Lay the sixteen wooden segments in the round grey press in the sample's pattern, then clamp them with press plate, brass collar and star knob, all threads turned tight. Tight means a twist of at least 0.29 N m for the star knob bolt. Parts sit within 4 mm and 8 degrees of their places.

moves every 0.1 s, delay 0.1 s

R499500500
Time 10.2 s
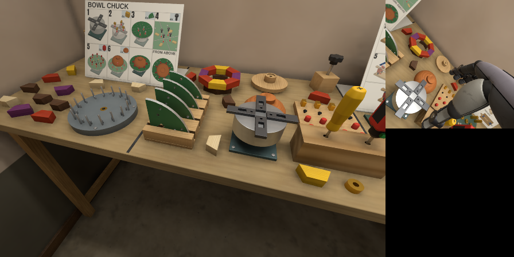C542 R532502325500600500529500596080t513490603i518589604m503590605r489590602e542516258 E517542

E490506
E466519
E436535
E417546
E418545
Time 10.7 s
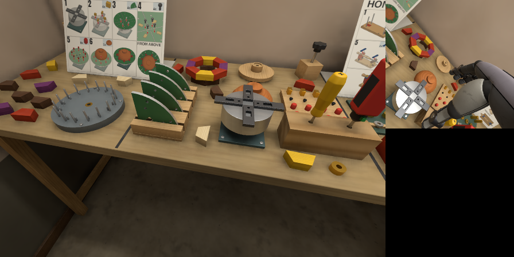C545 R521501329500600500519500598080t513490603i518589604m503590605r489590602e539515263 E511545

E442532
hold
hold
hold
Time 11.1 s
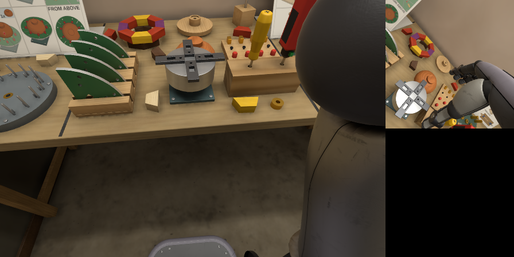C554 R493498332500600500491500600080t513490603i518589604m503590605r489590602e528512274 E495554

hold
R500499499
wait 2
R499497500e499498500
R499493500e499494500
R499487500e500488500
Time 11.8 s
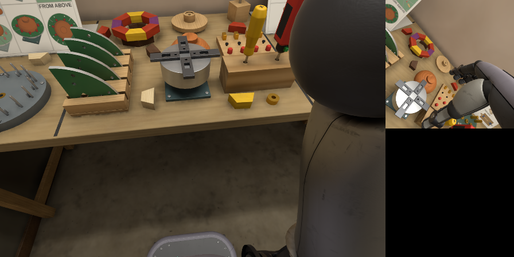C554 R492498332500600500489500599080t513490603i518589604m503590605r489590602e527511274 E494554

R499481499e501482500
R499476499e497477500
R500470499e481479498
R499467500e472480497
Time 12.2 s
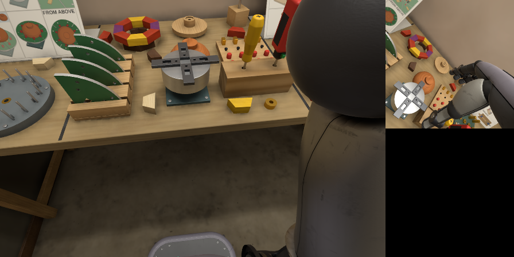C554 R491498332500600500489500599080t513490603i518589604m503590605r489590602e526512274 E494554

R499467500e478478498
R498469500e490474499
R500470500e499472500
R500471500e501471500
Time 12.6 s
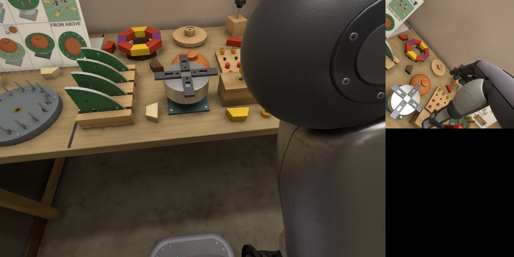C554 R492496332500600500489500599080t513490603i518589604m503590605r489590602e520513273 E494554

R499470500e500472500
R499470500e499472500
R499469500e499472500
R499470500e500471500
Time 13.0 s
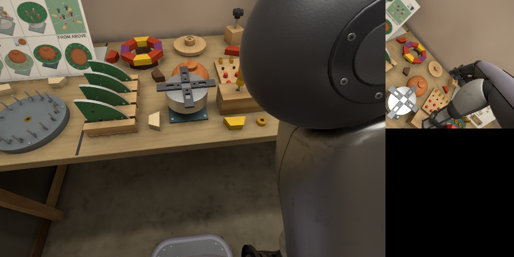C554 R491497332500600500489500599080t513490603i518589604m503590605r489590602e519513273 E494554

R499470500e501471500
R499471500e502471500
R499470500e501471500
R499469500e500471500
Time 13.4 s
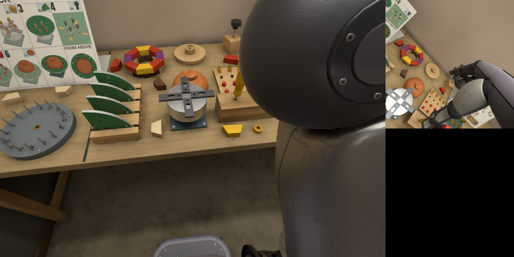C554 R491497332500600500489500599080t513490603i518589604m503590605r489590602e520513273 E494554

R500469499e500472499
R499470499e501471500
R499470499e500471500
R499471500e501471500
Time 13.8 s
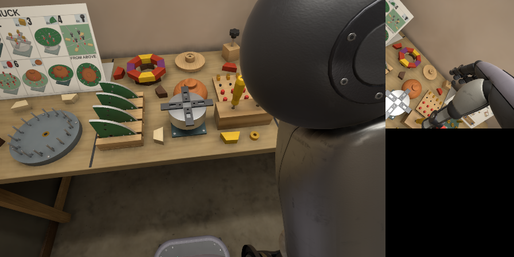C554 R492496332500600500489500599080t513490603i518589604m503590605r489590602e520513273 E494554

R500471500e504471501
R499475500e521467502
R500480500e528469502
R500486500e522477501
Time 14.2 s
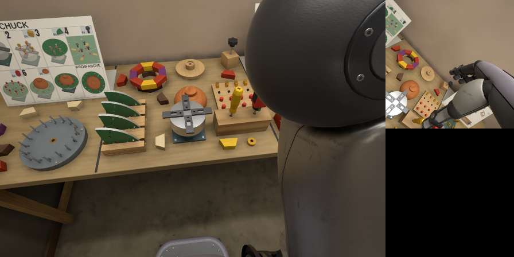C554 R491497332500600500489500599080t513490603i518589604m503590605r489590602e522513274 E494554

hold
R499496499
hold
hold
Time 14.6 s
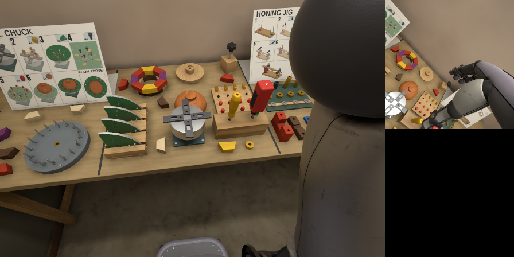C554 R491498333500600500489500599080t513490603i518589604m503590605r489590602e527511274 E494554

hold
hold
R499499500
R497500502501501501500
R495501506503501501500
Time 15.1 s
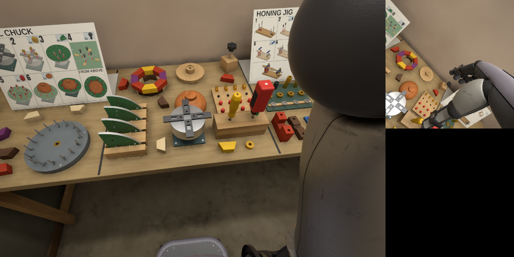C554 R491498332500600500489500599080t513490603i518589604m503590605r489590602e527511274 E494554

R492502510504502502500
R489502514506503504500
R485503518507503505500
R482503522509503507500
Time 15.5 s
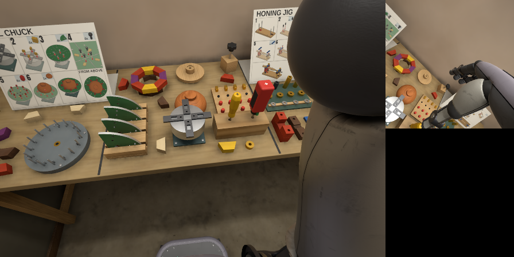C554 R489498336498600504492496600080t513490603i518589604m503590605r489590602e527512275 E494554

R479504526510503508500
R476505529511504509500
R473507531511503511500e499504506
R469509532512503513500e500504507
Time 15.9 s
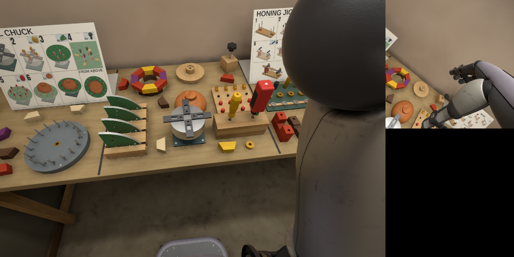C554 R483500344489598515496485599080t513490603i518589604m503590605r489590602e527513277 E494554

R467510533513501515500e504504507
R464512533513500516500e502506509
R462514533512499518500e502507510
R458518531511497520500e502508511
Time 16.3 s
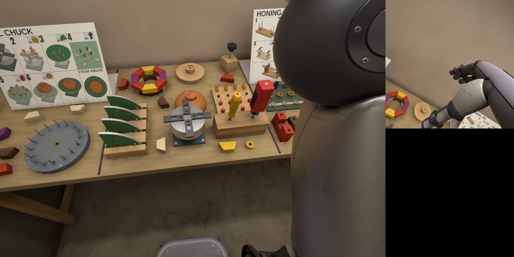C554 R471503356474592529502471596080t513490603i518589604m503590605r489590602e527515280 E494554

R456522529510495522500e503508512
R455526525508493524500e503509512
R456530520505491526500e503509512
R456534515503488528500e503510512
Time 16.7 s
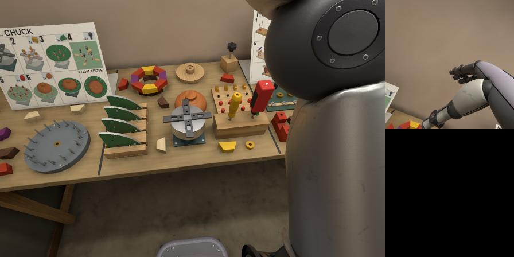C554 R456510367452579537506461592080t513490603i518589604m503590605r489590602e527518284 E494554

R457538510500486529500e503511513
R460540503497484530500e503512513
R463542496495482530500e502512514
R465541487494478529500e502514514
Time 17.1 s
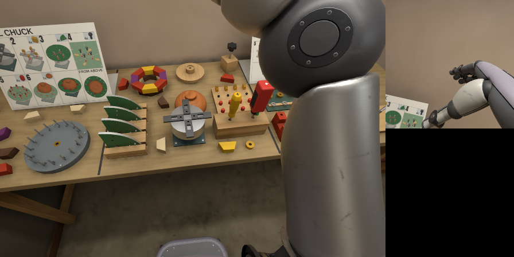C554 R440522371424558528506462592080t513490603i518589604m503590605r489590602e528521288 E494554

R466538476494473525500e500515514
R468532466496470518500
R471525460499470509500e498514511
R476520460502473501500e497512509
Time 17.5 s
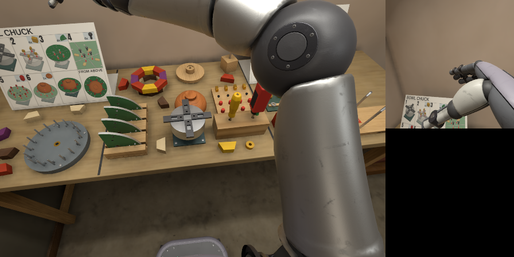C554 R428534364406533501489468594080t513490603i518589604m503590605r489590602e528526292 E494554

R480519461504475495500e496510507
R484521464505477491500e496509506
R488524467505479487500e495508505
R492528471504481485500e495509505
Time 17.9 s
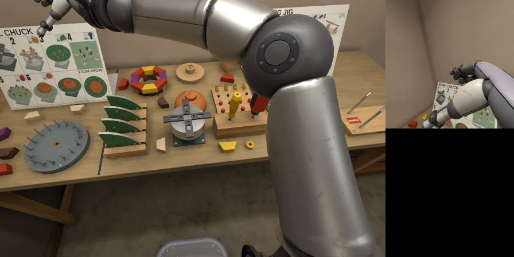C554 R421541350410536473461466585080t513490603i518589604m503590605r489590602e527530295 E494554

R495531475504483482500e495510505
R499535479503486480500e496510505
R503538483503488478500e496509505
R507540488503491477500e496508504
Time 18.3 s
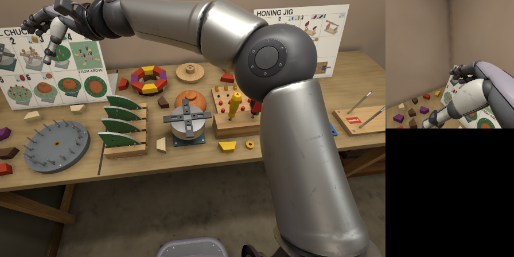C554 R419552340426553458438472573080t513490603i518589604m503590605r489590602e525533297 E494554

R510540494503494476500e496508504
R513539499504497476500e496508504
R516537505504500476500e496509504
R518536509505503476500e496508503
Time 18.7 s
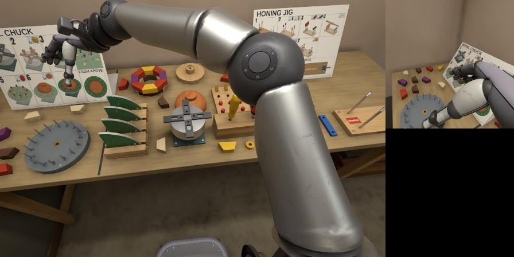C554 R423567337447572454427488567080t513490603i518589604m503590605r489590602e524536299 E494554

R519533513506506476500e496508503
R520529517507508477500e496507503
R521525520508509479500e496507503
R521522522508510480500e497508502
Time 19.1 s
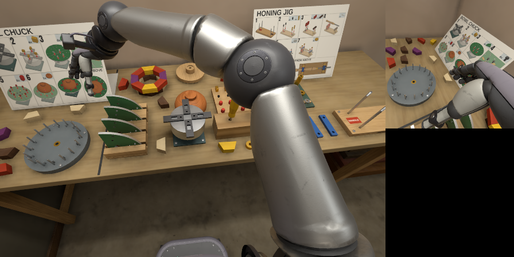C554 R430579342467586461429504571080t513490603i518589604m503590605r489590602e523539300 E494554

R521518523509512482500e497507502
R521514523510513484500e498506503
R520511523510513486500e498505502
R519508523510512488500e498505502
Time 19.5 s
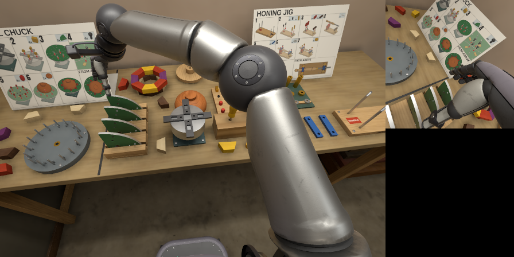C554 R438586350482595474441511580080t513490603i518589604m503590605r489590602e522542301 E494554

R517505522510512489500e497505501
R516503521510512491500e497504502
R514501519509511492500e498504501
R512500516508509494500e498503501
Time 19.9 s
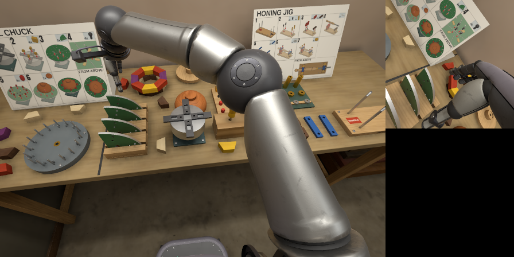C554 R444589359493599487455509589080t513490603i518589604m503590605r489590602e521543301 E494554

R510499513507508495500e498503501
R509499511507507496500e499502501
R507498509506506497500e499502501
R505498507504504498500
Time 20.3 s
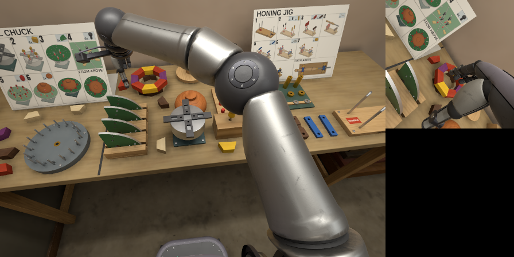C554 R448589364498600496465503593080t513490603i518589604m503590605r489590602e521545302 E494554

R503498504503503499500
hold
hold
hold
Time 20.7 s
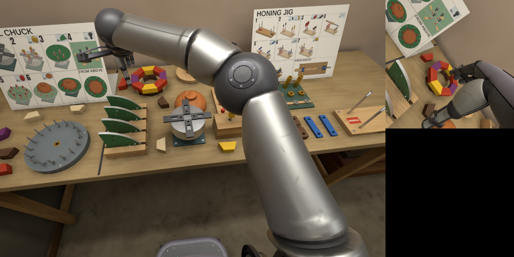C554 R450589367500600500469500595080t513490603i518589604m503590605r489590602e521545302 E494554

hold
hold
hold
R500499498
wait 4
Ri499500500m500489500r500496501
Ri497500500m500467492r500476499
Ri496500500m501452473r501449481
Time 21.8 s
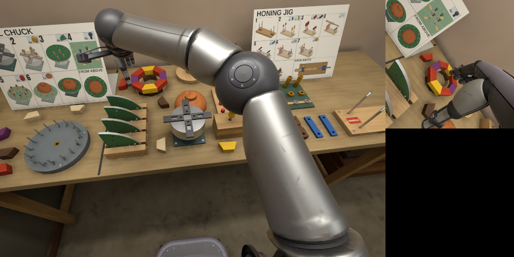C554 R450589366500600500469500595080t513490603i518589604m503587605r490589602e521544302 E494554

Ri496500500m502461461r502451459
Rm502481466r503472459
Rm501495482r502493473
hold
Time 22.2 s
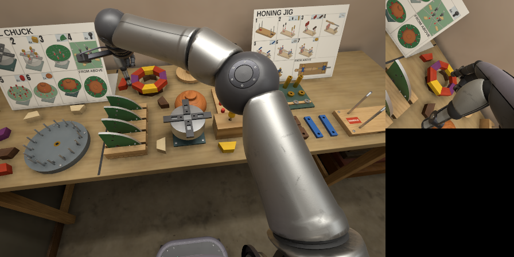C554 R450589366500600500469500595061t513490603i513588604m505538569r492534567e521544302 E494554

Rr500500495
B500501500
B501507500
B502516501
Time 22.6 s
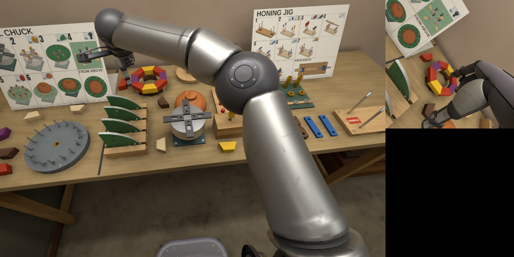C554 R450589366500600500469500595060t513489603i513588604m505537563r492534556e521544302 E494554

R497499499 B504526501
B505536501
R496500499500500499500 B506544502
R498500499 B507552502
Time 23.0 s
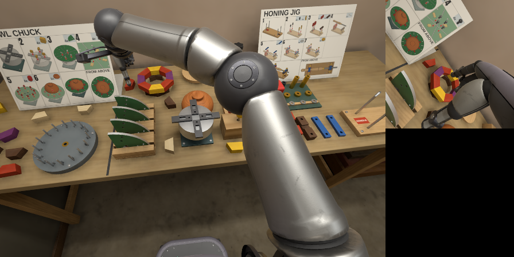C554 R449588366499600500469500595060t513489603i513588604m505537563r492534556e520544302 E494554

B508558502
B508564502
B509568503
B509571503
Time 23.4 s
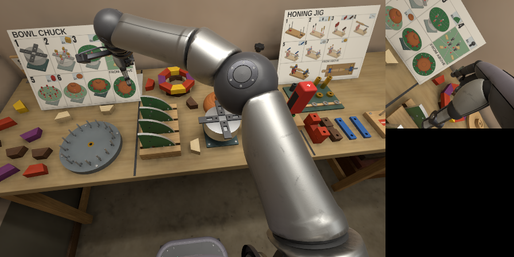C554 R450589366500600500469500595060t513489603i513588604m505537563r492534556e520544301 E494554

R499499499 B510572503
B509571503
B509570503
B509567502
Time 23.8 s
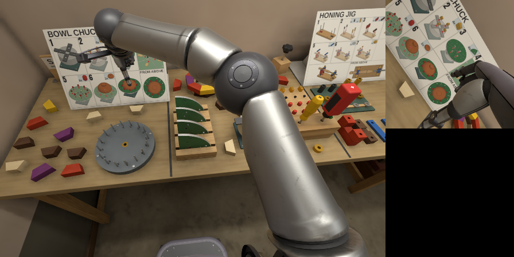C554 R450589366500600500469500595060t513489603i513588604m505537563r492534556e521544302 E494554

B509563502
B508558502
B507551502
B506543502
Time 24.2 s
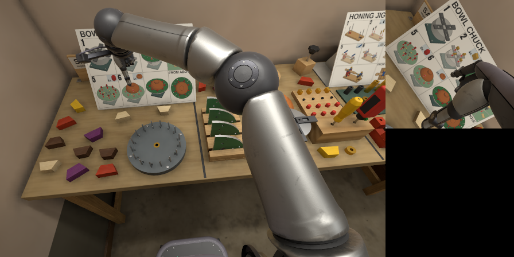C554 R450589366500600500469500595060t513489603i513588604m505537563r492534556e521544301 E494554

B504535502
B503526501
B502516500
hold
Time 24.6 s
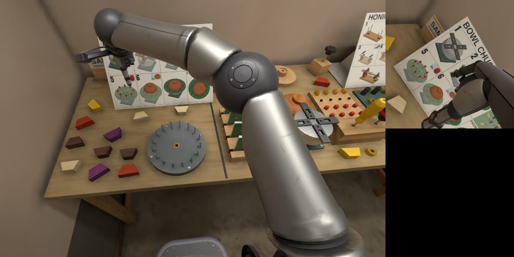C554 R450589366500600500469500595060t513489603i513588604m505537563r492534556e521544301 E494554

hold
hold
hold
hold
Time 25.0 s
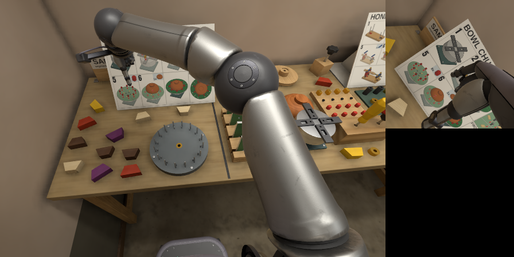C554 R450589366500600500469500595060t513489603i513588604m505537563r492534556e520544301 E494554

hold
hold
hold
R500516499t500504501i500495501
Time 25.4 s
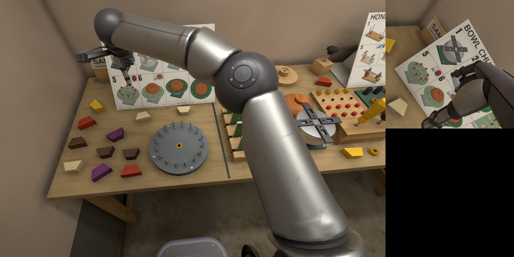C554 R450589366500600500469500595060t513489603i513588604m505537563r492534556e521544302 E494554

R500534499t500512501i500488501
R500555499t500512501i500488500
R501564499t500512500i500492499e501523509
R500571499t500506500i500499500e500529508
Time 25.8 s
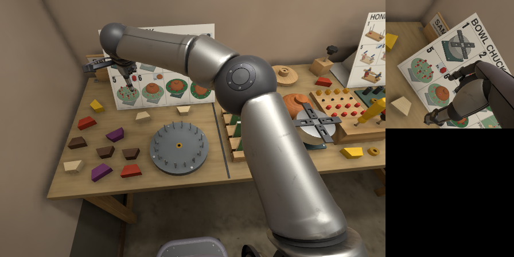C554 R450598366500600500469500595044t513499605i513576606m505537563r492534555e521547303 E494554

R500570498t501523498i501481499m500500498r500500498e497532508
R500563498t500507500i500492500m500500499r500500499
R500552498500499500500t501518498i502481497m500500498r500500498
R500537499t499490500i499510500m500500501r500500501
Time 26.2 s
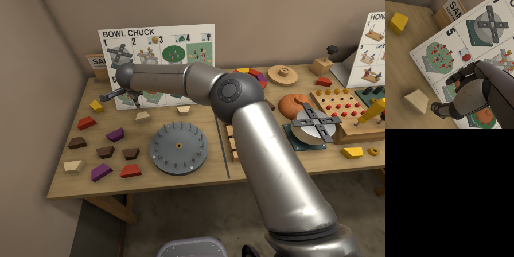C554 R450622366500600500469500595021t513516604i513562605m505537561r492534554e520557305 E494554

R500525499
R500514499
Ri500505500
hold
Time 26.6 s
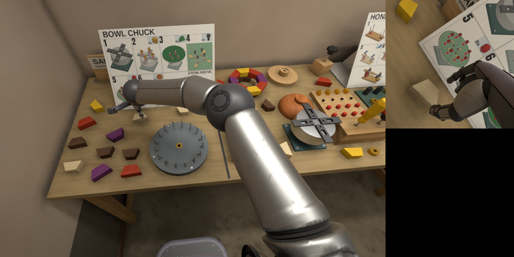C554 R450633366500600500468500595033t512508604i512571605m505537562r492534555e518563306 E494554

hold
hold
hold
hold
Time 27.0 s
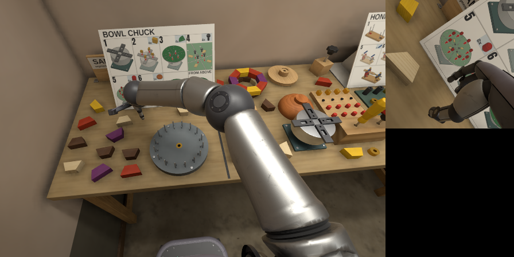C554 R450633366500600500468500595036t512506604i513572606m505537562r492534555e518563306 E494554

R483495494500501500500
R466493489500502500500
R452494485500503500500
R452497485
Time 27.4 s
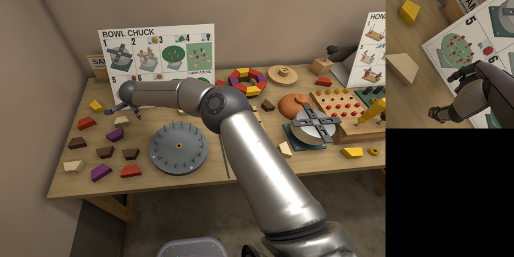C554 R446632365500600500469500595036t512506604i513572606m505537562r492534555e514564304 E494554

R461501487e463525482
R473503491501501500500
Re489524492
R495502498
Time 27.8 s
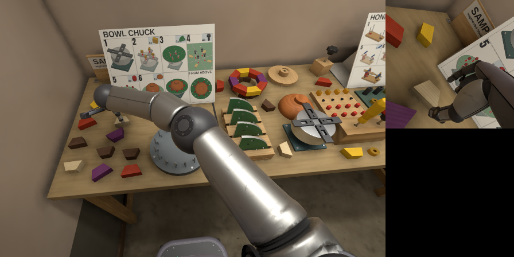C554 R432632361500600500471500596036t512506604i513572606m505537562r492534555e501571298 E494554

Re502511501
hold
hold
hold
